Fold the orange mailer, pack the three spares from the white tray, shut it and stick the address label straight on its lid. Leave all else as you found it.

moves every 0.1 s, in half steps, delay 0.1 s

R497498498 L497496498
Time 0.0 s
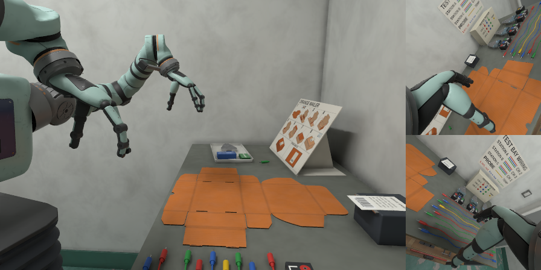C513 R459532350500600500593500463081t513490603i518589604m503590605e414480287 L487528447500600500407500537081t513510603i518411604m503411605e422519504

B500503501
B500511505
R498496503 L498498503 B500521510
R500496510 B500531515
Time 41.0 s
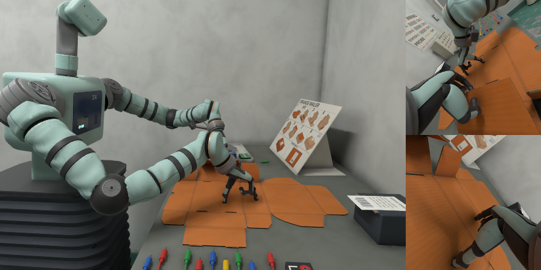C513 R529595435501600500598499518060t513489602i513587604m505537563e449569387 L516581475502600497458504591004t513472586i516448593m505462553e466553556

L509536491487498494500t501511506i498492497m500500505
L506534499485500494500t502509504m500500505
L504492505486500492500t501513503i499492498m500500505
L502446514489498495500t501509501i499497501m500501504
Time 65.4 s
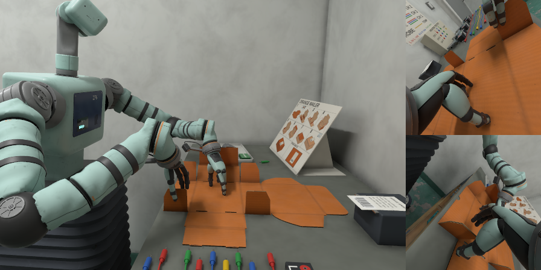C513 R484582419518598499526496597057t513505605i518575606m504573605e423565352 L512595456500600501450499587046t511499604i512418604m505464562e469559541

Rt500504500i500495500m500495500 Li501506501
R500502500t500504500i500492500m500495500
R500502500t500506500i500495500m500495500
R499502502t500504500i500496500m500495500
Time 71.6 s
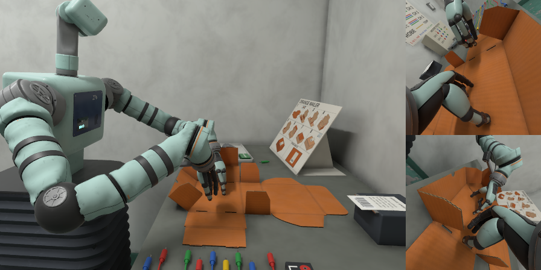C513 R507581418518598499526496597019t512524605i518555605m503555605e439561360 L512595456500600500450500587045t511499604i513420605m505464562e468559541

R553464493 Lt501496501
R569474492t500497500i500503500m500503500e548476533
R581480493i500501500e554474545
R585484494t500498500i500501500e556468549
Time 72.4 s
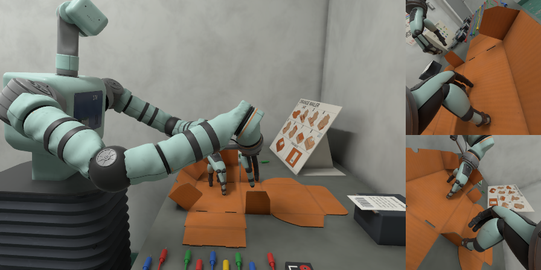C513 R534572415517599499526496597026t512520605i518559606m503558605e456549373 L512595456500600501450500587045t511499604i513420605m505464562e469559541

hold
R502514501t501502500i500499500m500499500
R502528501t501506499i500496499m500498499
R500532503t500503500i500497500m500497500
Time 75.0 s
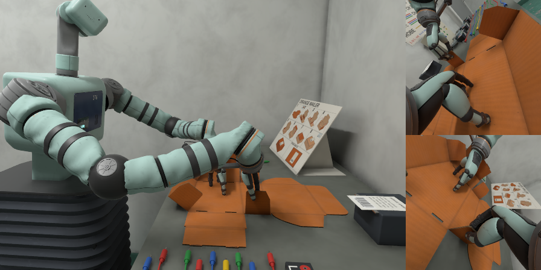C513 R534583415517598499526497597000t513535603i517545604m503548604e455554375 L512595456500600501450499587045t511499604i513419605m505464562e468559541

R497498500
R484494506
R469492510
R460494511
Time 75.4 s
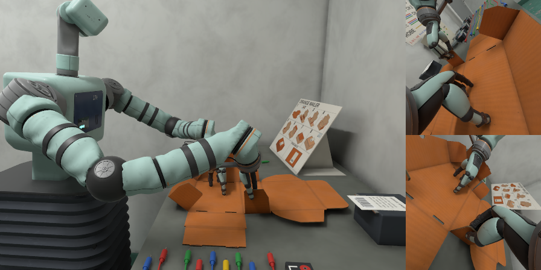C513 R531582416518598499526497597000t512535603i517545604m504548604e452556373 L512595456500600500450500587045t511499604i513419605m505464562e468559541

R459498510
R459506510
R460512511 Li500505500
R461518510t507513495m500494498
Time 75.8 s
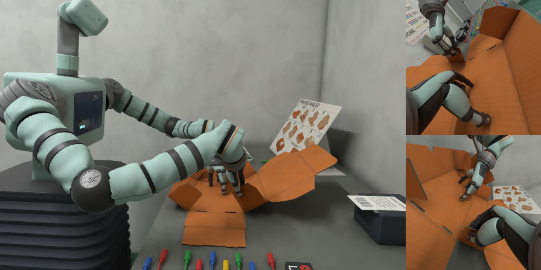C513 R523583418518598499526497597000t509535603i517545604m504547604e447559368 L512595456500600501450500587045t511499604i513419605m505464562e468559541

R465524508
R469530505 Li500505501
R475534504
R483532503 Li500505501
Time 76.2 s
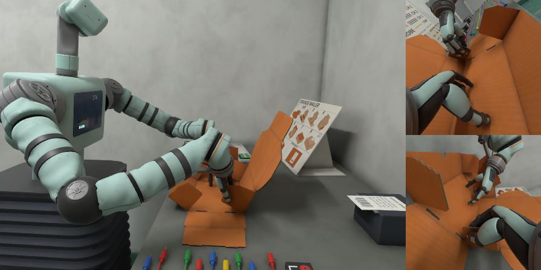C513 R516589419518598499526496597000t511535603i517545604m504547604e442564366 L512595456500600501450499587045t511499604i513419604m505464562e469559541

R492532501 Li500505501
R497532500t506514494m500495498
R499530502
R502520501
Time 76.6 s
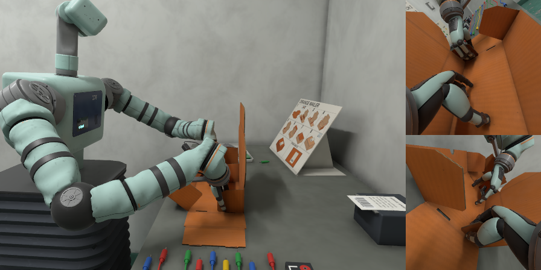C513 R515594419518598499526496597000t512535603i517545604m504547604e440566367 L512595456500600501450499587045t510499604i512419604m505464562e469559541

R502516501
hold
hold
L498498506t502499497i500504497
L497478505t503492501i501512501
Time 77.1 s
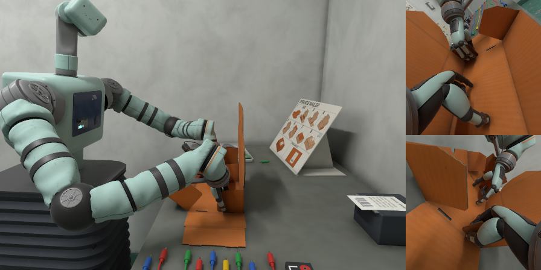C513 R515594419518598499526496597000t512535603i517544604m503547604e440566367 L512595456500600501450499587044t510498604i512419604m505464562e469559541

Rt502514494i500491496 L494460501t503482500i502521500m500500498
L488452496498498499500t502480498i502520498m500500497
L477454491497492498500t500509497i500492496m500500501
L464460485495486497500t499512492i499486493
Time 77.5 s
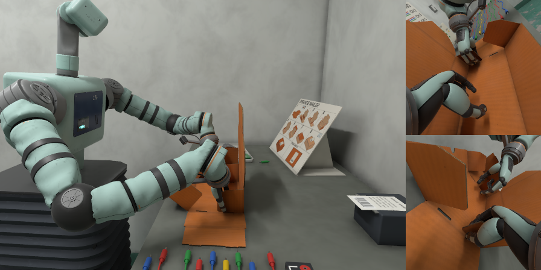C513 R515594419518598499526496597000t512534603i518544603m503546604e440566367 L509586455501600499448501585018t514482603i514439602m505464560e470555543

L448468476493480495500t499509489i499487494
L432474467493476493500t499502491i499498493
L418480460493472493500t500498494i500503494
L412482458490468493500t500497497i500504495e490532452
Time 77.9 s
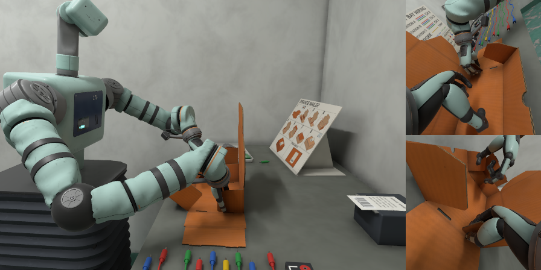C513 R515594419518598499526496597000t512534603i518544603m503546604e440566367 L495580448507600495434508574034t513492593i513428594m505464562e470558539

L414488459490466493500t500496498i500505497
L424502462490470493500t500497499i500505499
L452536474493480495500t500496500
Rt504515494 L482564487497492498500t500495499i500503499m500500499
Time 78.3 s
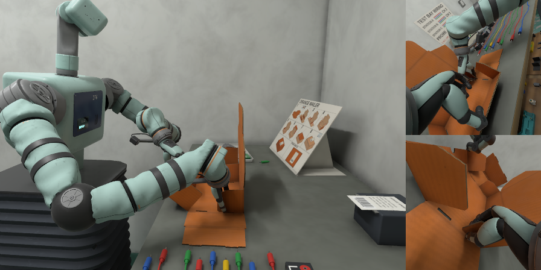C513 R515594419518598499526496597000t512534603i518544603m503546604e440566367 L480580441514599490421517559027t513488591i513433591m505464562e467564530

L511562498t501490498i501508498m500500498
R500512500 L532542500500500500500t500499500i500501500m499500500
L536508498t501496499i501506499m500500499e514484505
L534478497t500504501i499498501m500500501e521474498
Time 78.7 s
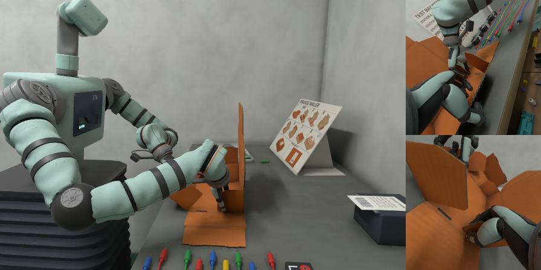C513 R515594419518598499526496597000t512534603i518544603m503546604e440566367 L483591440514598490420517557019t513482590i514438591m505464561e463569530

L537466496t501502501i500498501
R500512500498500499500 L540468499t500502500
R497512498498500486500e479524505 L543474498i500499500
R495512497498500474500 L543480498
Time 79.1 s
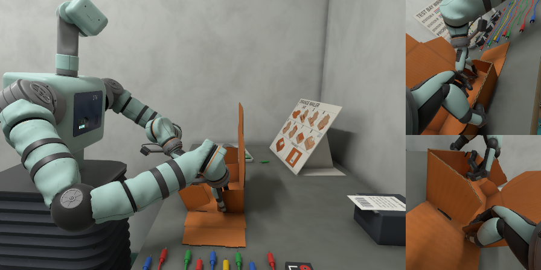C513 R515594419523597499526496597000t512535603i518544604m503546604e438568367 L493585439514598490420517557023t515486591i514437592m505464562e468562529

R495512494496500471500 L526486498
R494512491496500468500t502514494i499491497m500496498 L510492500t498498499
R494514491496500468500
R493514493496500468500
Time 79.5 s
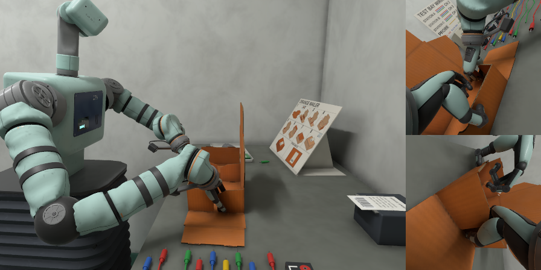C513 R514594418545589497524491597000t512535603i518545604m503547605e429575366 L496583439514598490420518557024t515486591i514437591m505464562e469561529

R495514494496500468500
R496514495495500469500 Lt498497498
R498512496495502469500 Lt498496498
R497512500495502469500 Lt498497498
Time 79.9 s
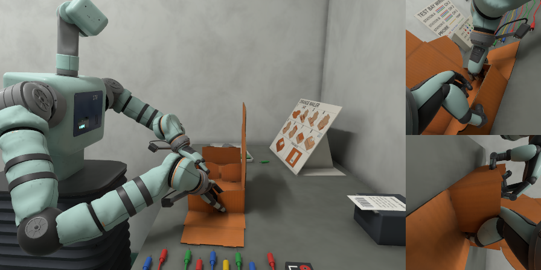C513 R514593418563577495522488597000t512534603i518544604m503547605e421580367 L496583439514598490420517557022t514485590i514437591m505464562e469561529

R495514507496500478500e468528521
R495516511
R496518509
hold
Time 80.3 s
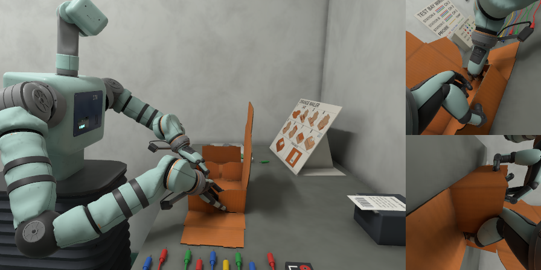C513 R515593419566575494522488597000t511534603i518544604m503547604e420582368 L496583439514598490420517557022t513484590i514437591m505464562e469561529

hold
Lt499498500
L497494500
L486480512
L476460527t499499500
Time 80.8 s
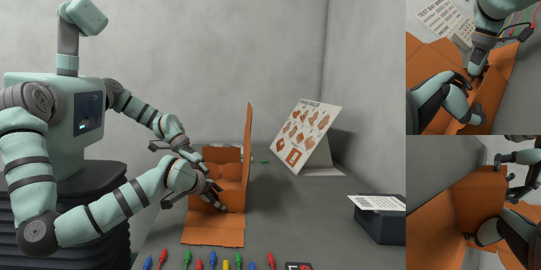C513 R515593419566575494522488597000t511534603i518544604m503546604e420582369 L496582439514598490420518557021t513483590i514437591m505464562e469561529

L482440546500502500500t500501500
L495430563498506499500t501503500i500499500
L508442576495514497500
L515462586490524493500t501503500i500498500
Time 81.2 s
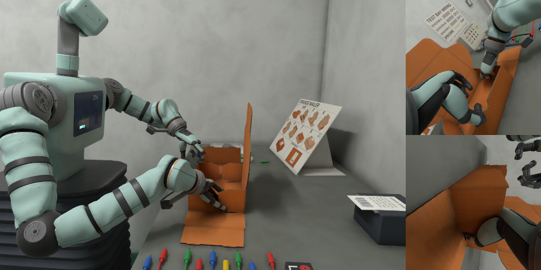C513 R515593419566575494522488597000t511534603i518544604m503546604e420582369 L493570450515598488422519559022t513484590i514437591m505464562e470557538

L521476593489530492500
L524482595487532494500t499502501i499498500
L526482596486534492500
L525484593485534490500t499502500i499498500
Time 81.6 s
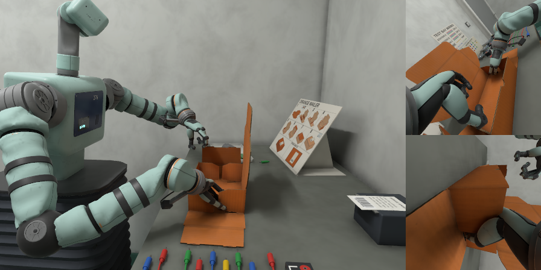C513 R515593419566575494522488597000t511534603i518544604m503546604e420582369 L499564473516595473441531575026t513487591i513434591m505464562e458551570

L527486590485534490500t500502500i500498500
L534490587487534491500t500503500i500497500e448476557
L544502580487534491500e466508525
L554514569485534490500t500502501i500497501e486536495
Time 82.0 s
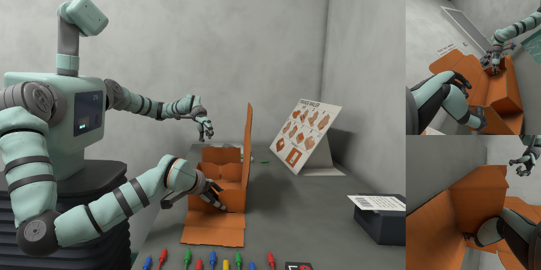C513 R515593419566575494522488597000t511534603i518544604m503546604e420582369 L507563493514590459464543583030t513490591i513432591m505464562e447547583

L564526559485534490500t500504503i500496503e509548470
L563530549487532491500
L539518525492520494500
hold
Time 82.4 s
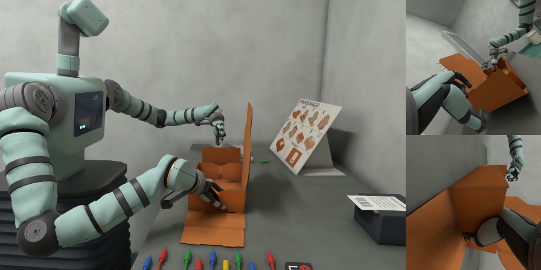C513 R515593419566575494522488597000t511534603i518544604m503546604e420582369 L519568503510585448484553583035t513493593i513428594m505464562e449554578

hold
hold
hold
hold
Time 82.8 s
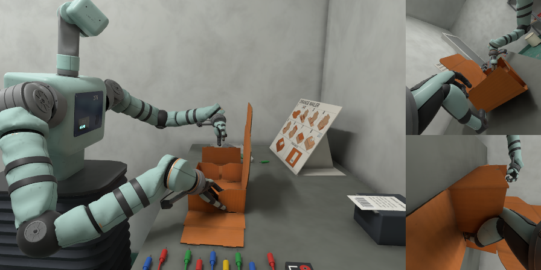C513 R515593419566575494522488597000t511534603i518544604m503546604e420582369 L519569503509585448485553584036t513494594i513427594m505464562e450555576

L497496498
L495496497
hold
hold
hold
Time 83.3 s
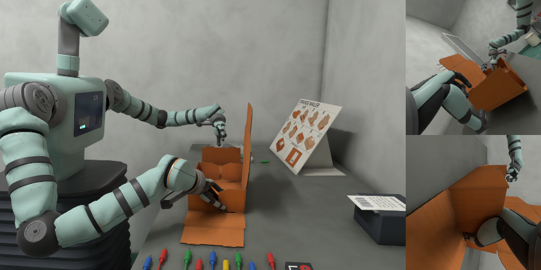C513 R515593419566575494522488597000t511534603i518544604m503546604e420582369 L519568503509585448485553584036t513494594i513427594m505464562e450555576

Li500500501m500500501
Lt500503505i500496506m500499510
Lt501508509i502489510m499491527
Lt501514509i504486508m498467539
Lt502513505i505489504m499450532
Lt500509501m500461516
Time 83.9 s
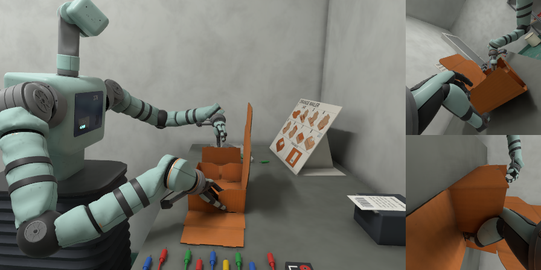C513 R515593419566575494522488597000t511534603i518544604m503546604e420582369 L519568503509585448485553584053t514502602i515416604m504455589e450555576

Lm500477502
Lm500489499
Lt499501500m500493500
hold
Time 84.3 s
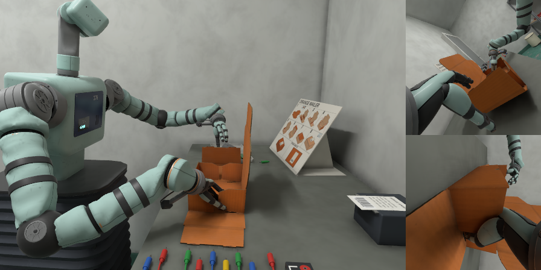C513 R515593419566575494522488597000t511534603i518544604m503546604e420582369 L519568503509585448485553584081t513510603i518411604m504413605e450555576

hold
L524508497488510499500
L548522494478520497500
L541542490473516496500
